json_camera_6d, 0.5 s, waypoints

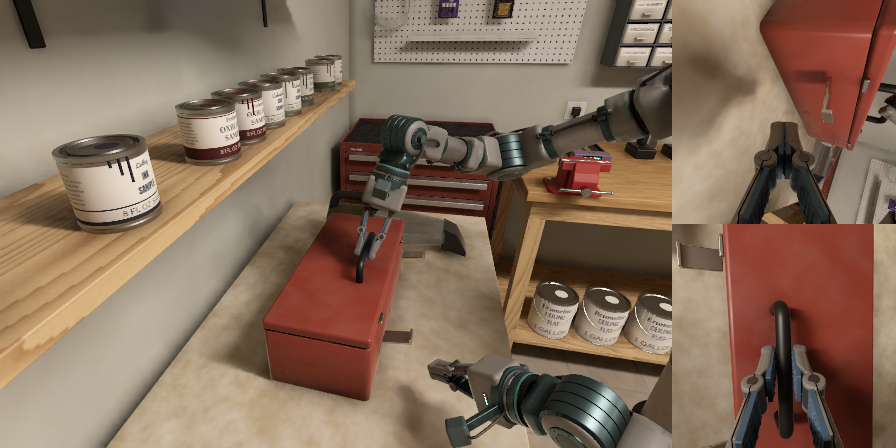R 57 47 734, -30 94 17, -94 -32 13, 13. L 162 228 609, -47 10 88, -30 -95 -5, 0. Camera 570, -2 -88 -48
{"right": {"position": [0.057, 0.047, 0.734], "rotation": [-0.174, 0.122, -0.977, -0.939, -0.320, 0.128], "gripper": 0.013}, "left": {"position": [0.162, 0.228, 0.609], "rotation": [-0.830, 0.284, -0.480, -0.296, -0.954, -0.053], "gripper": 0.000}}

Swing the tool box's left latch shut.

{"right": {"position": [0.061, 0.058, 0.739], "rotation": [-0.178, 0.135, -0.975, -0.945, -0.298, 0.132], "gripper": 0.000}, "left": {"position": [0.168, 0.234, 0.630], "rotation": [-0.829, 0.279, -0.485, -0.296, -0.954, -0.042], "gripper": 0.000}}
